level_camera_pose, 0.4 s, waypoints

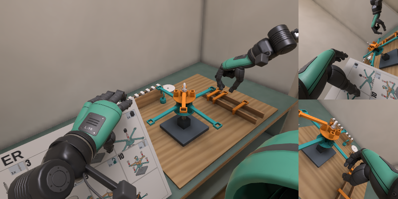R 246 390 596, -6 100 5, -78 -8 62, 17, tips 15 31 124, 24 63 125, 7 63 125, -10 40 66, -21 39 60. L -99 298 333, 1 74 67, -38 62 -68, 96, tips 15 12 123, 21 -106 124, 4 -106 125, -13 -107 122, -28 -104 102. Base. Camera 565, -5 57 82, 100 9 0
R562598399494600505422492562017t500500500i500500500m500500500r500500500l500500500 L475575333501574567462562432096t500500500i500500500m500500500r500500500l500500500 B500500500

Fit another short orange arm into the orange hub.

R585622413496600508442491581017
